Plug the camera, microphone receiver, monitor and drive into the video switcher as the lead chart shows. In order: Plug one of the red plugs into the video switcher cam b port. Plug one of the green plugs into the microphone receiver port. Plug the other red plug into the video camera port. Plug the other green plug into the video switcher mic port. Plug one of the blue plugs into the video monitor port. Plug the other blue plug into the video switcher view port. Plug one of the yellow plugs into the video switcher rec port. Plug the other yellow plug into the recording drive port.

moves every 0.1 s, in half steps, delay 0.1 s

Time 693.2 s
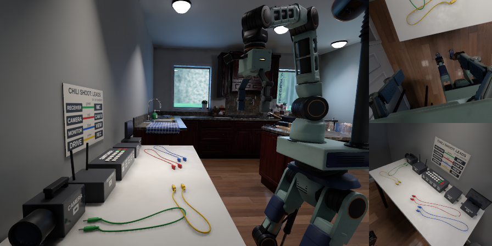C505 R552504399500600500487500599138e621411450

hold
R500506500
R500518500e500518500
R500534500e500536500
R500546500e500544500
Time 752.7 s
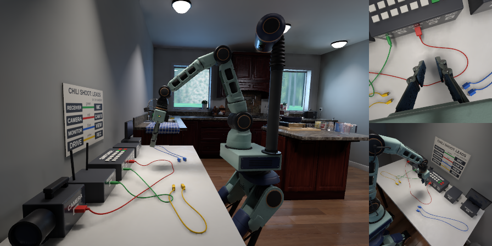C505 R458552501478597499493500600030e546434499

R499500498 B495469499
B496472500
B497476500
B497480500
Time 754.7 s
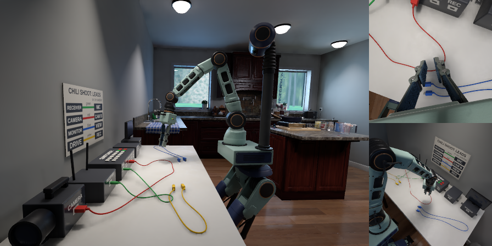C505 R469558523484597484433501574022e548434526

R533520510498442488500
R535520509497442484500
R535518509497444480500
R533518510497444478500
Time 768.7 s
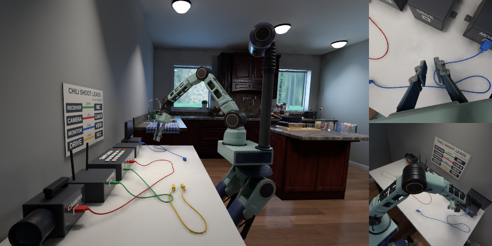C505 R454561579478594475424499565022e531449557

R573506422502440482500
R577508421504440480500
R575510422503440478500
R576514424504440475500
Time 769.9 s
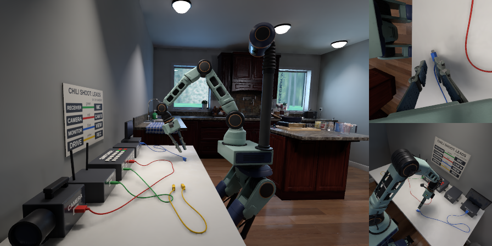C505 R498568534546589501420542457022e529444536

R514502487502490493500
hold
R499500498
hold
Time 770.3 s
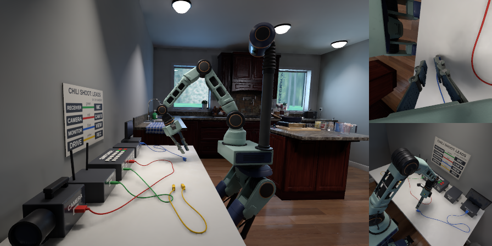C505 R500568532550587505425546452022e527445534

R498502501
R494514502
R488526502499502503500
R482538502501504502500
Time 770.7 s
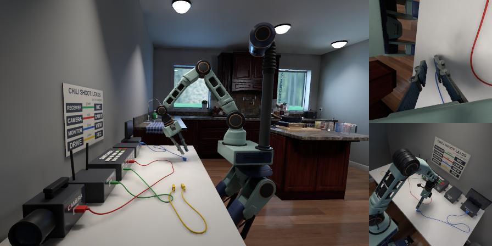C505 R500570532549587505425546452022e526445534

R482544504501504502500
R488538502
R496528501e482514498
R498514501e492506494
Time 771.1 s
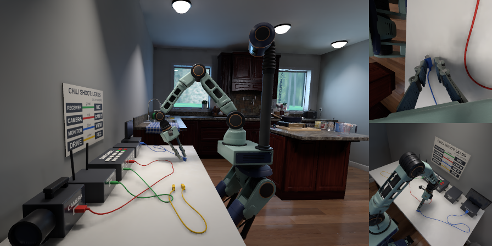C505 R496579532549587504424545454022e520450536

hold
hold
R505504503
R511502507
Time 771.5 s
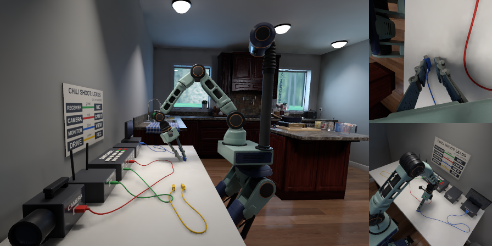C505 R496579532549587504424545454022e519451535

R516504509
R516506509
R513510506498502501500
R508510504
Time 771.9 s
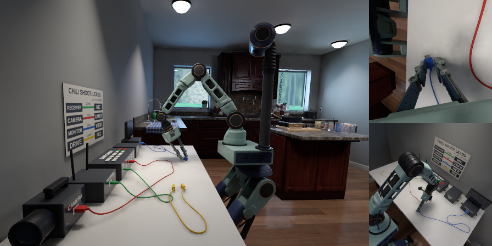C505 R499579534549587504424545454023e520450535

R503512501
R500512500497500503500
R500512500491500516500
R500510500481500532500
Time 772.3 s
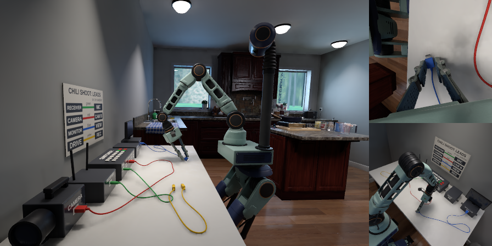C505 R500580535548588503423544454022e520450536

R508502504477500537500
R508502506477500537500
R508504504479500537500
R508504504480500534500
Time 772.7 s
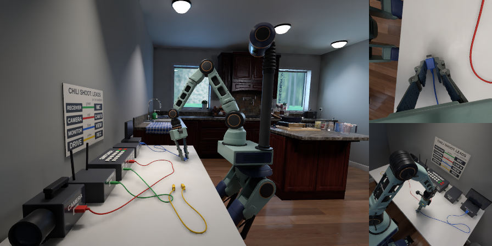C505 R501581535523597488415514449022e533442541

R505506503488500521500
R501510502
hold
hold
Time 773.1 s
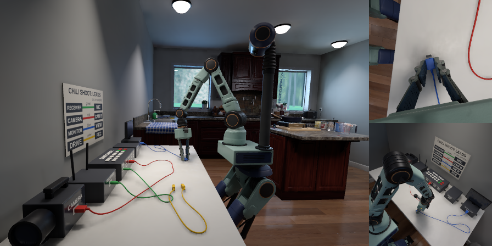C505 R502582536511598481414500449022e541439545

R498506501498500501490
R500506500498500501490
R498504501500500500490
R497504499500500500490
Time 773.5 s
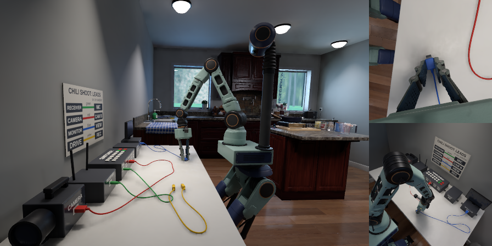C505 R502582536511598481414499449020e541439545

R497504499500500500490
R497504499500500500490
hold
hold
R497484499
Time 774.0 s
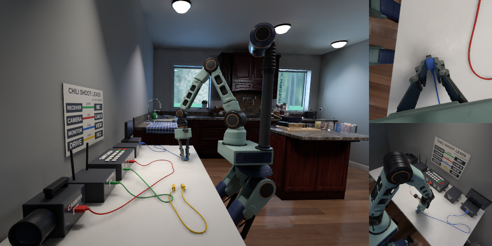C505 R502582536511598481414500449020e541439545

R496462499500502500500
R489440498498514501500
R475436496496530499500
R460454495493544498500
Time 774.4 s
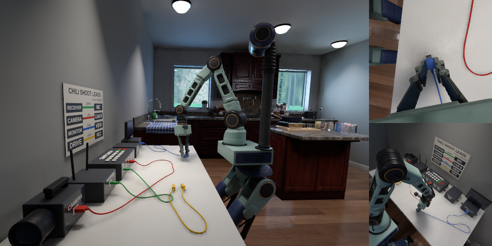C505 R501575536509598480412499453020e547436541

R449476492491556499500
R446488491491560499500
R447490493492560501500
R445490493492562501500
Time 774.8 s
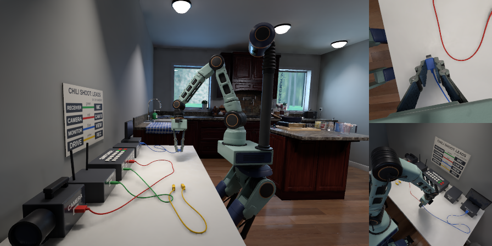C505 R491568534501596473401498489020e548436540

R445490493494560502500
R444492491494560502500
R444494491493560504500
R447496493494560506500
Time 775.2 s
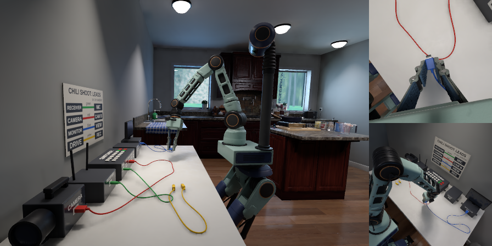C505 R479566532488595471406499535020e547436540

R447498493496562506500
R447498493496560506500
R445500493496560506500
R445502493496560508500
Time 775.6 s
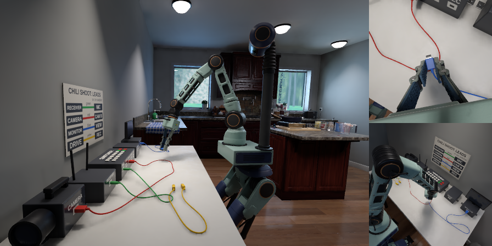C505 R467565531472593476432498573020e546436537

R445502493498560507500
R447502493496560508500
R453504493498554507500
R465502495497542505500
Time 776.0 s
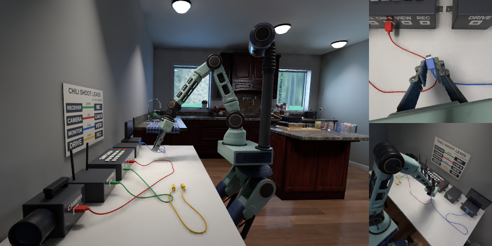C505 R455566530460591489470498595020e542436531

R473500496499528504500
R487500500499514503500
hold
R500500500500502500500
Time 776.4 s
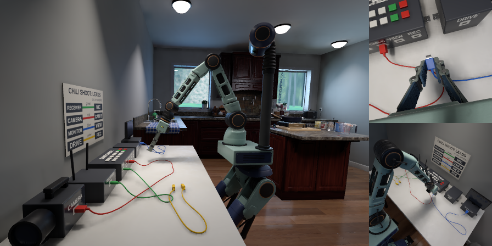C505 R450566529456590498492498600020e539438523

hold
hold
hold
R493506479
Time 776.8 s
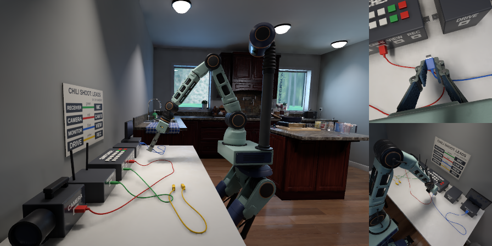C505 R450566529456590499493498600020e539438523

R485514455
R476520430
R470522417
R463522422
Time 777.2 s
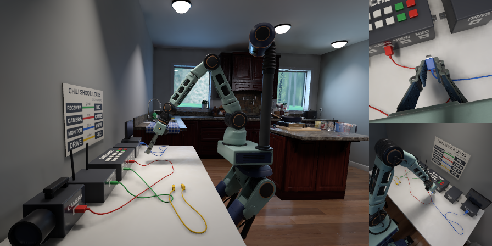C505 R447569520456590498493499600020e535440517

R458522438
R459516465498500501500
R464510487
R478502499
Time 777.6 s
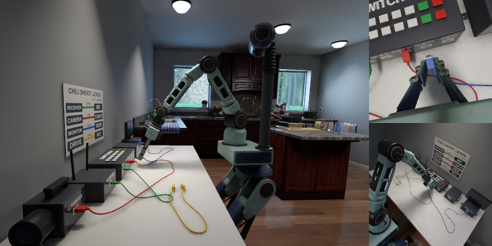C505 R438574507456590499493498600020e528445506

hold
hold
R500500500
hold
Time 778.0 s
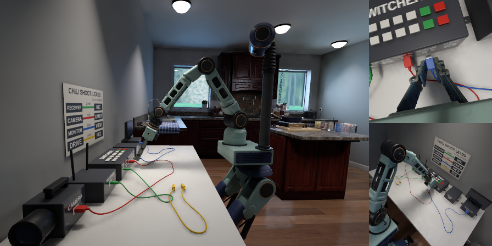C505 R435574507456590498493499600020e526446507

R496500499
R492498501
R487498500
R487500500
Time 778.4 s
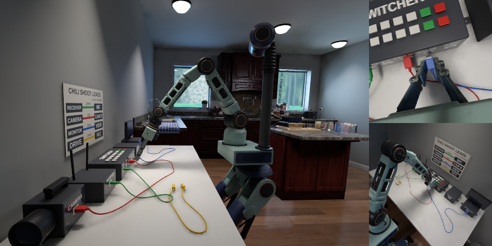C505 R434574507456590498493499600020e526447507

R489500499
R489500499
R487500498
R485500499
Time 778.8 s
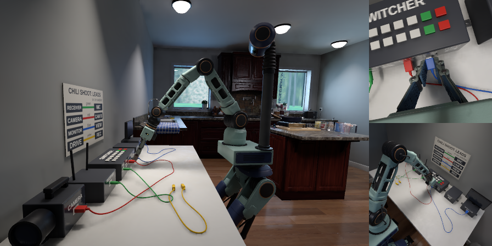C505 R432574507456590498493499600020e524448506

R482500498
R480500496
R475500496
R472500497
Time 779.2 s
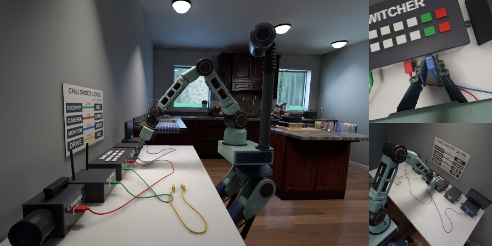C505 R431574507457590498494499600020e523449506

R476500498
R470500498
R496504499500500500500
R497502499499500504500
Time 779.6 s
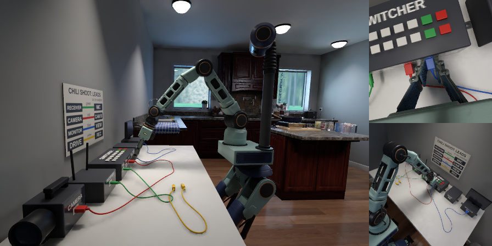C505 R430574507458591498494499600020e522449505

hold
R496502499500500500500
hold
hold
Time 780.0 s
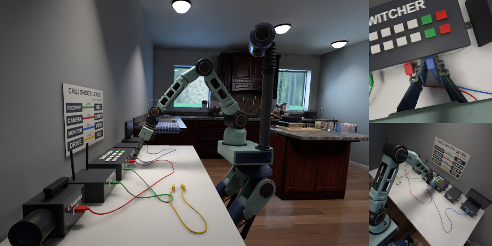C505 R430574506457590498494499600020e523449506

R499500498501500502500
R504500499
hold
hold
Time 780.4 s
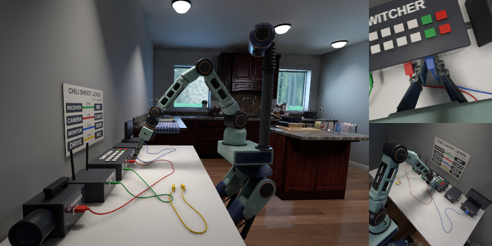C505 R430574506456590499494498600020e524448506

R502500499500500500519
hold
hold
hold
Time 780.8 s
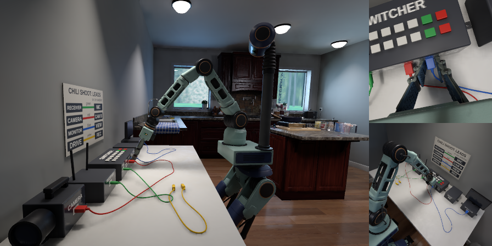C505 R431574506456590499494498600032e524448506

hold
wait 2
R509480501
R520460497500502500479
R537444483497508499500
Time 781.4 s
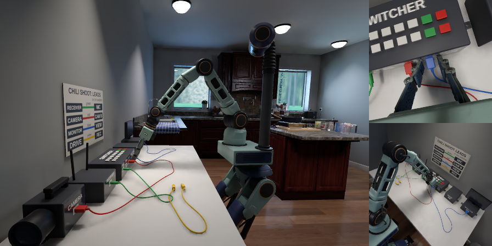C505 R431573506456590499494498600039e525447506

R547446465499518496500
R555464443498530494500e564486434
R557484426497540492500e557500419
R556496422499544492500e552512411
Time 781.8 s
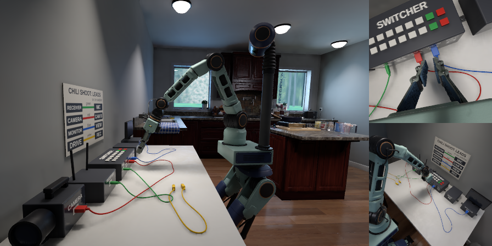C505 R441562499458591502507501600018e538442498

R557496417499546492500
R560496414501546489500
R560500416502544487500
R558506417505546484500
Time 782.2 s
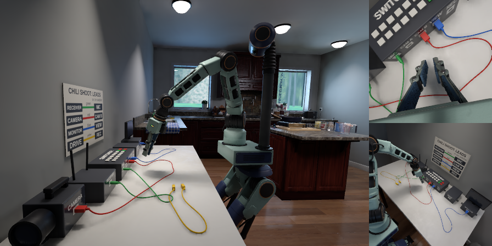C505 R454560482467593514539500592018e549445480

R558510417506546481500
R560514416507546478500
R561516418510546473500
R562520414511546471500
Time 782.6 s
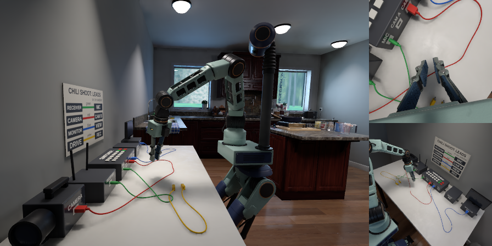C505 R466562464486595527567489573018e553455464

R560522416511544469500
R561522418510544467500
R553520427509542470500
R540518444507532477500
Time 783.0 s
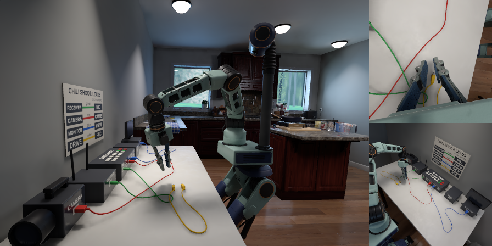C505 R480566445517592535583467545018e544472454

R529512461505522484500
R514506478501512489500
hold
R500502500
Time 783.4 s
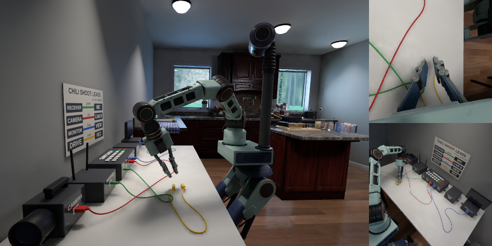C505 R487568436534587535585455529018e537481451

hold
R500502500500502500500
R495512497500510500500
R492526494500520500500
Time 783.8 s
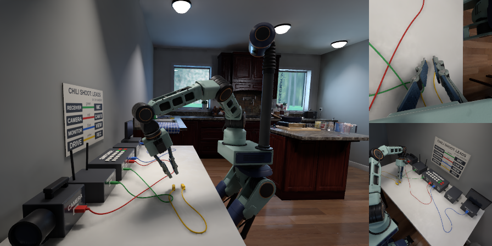C505 R487568436535587534585455528018e536482452

R490538491500528500500e478532497
R492544488500532500500
R493542492500522500500
R497532497
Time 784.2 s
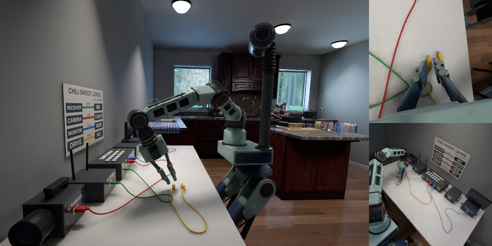C505 R485576434541587527588454511018e532488451

R500518500
hold
hold
hold
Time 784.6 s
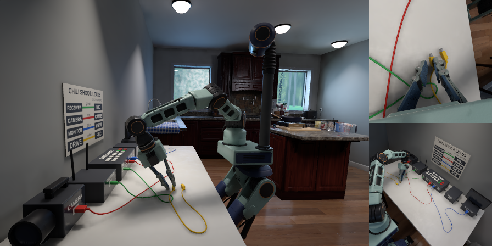C505 R485580434542587526589454508018e530490451

R508500499
R515500501
R517502501
R513504502
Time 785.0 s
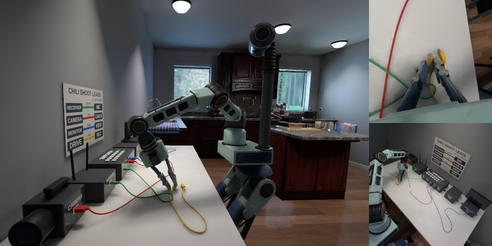C505 R486580434542587525589454508018e532489451

R509506501
R504506501
R502506499
R502504499499502504500
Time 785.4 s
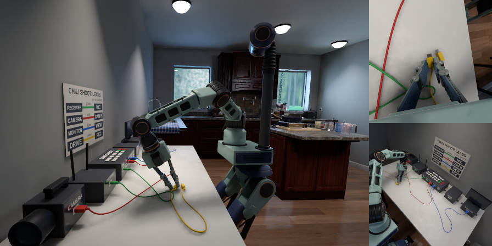C505 R488581434542587526589455508018e533488450

R504502501498502518500
R507502502496500533500
R509500501497500541500
R506500500497500541500
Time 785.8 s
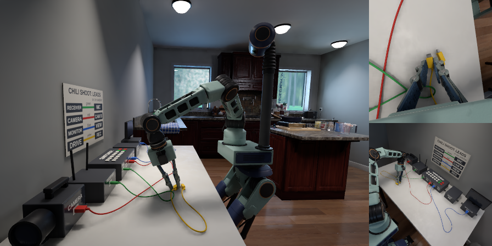C505 R490581434527593523595470509018e542481449

R508498499497500541500e599460492
R509500501498500539500
R506504500498500526500
R500508500
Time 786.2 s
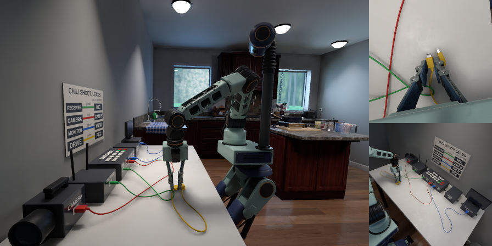C505 R492582434500598521600498509018e562472448

R497508499
hold
hold
hold
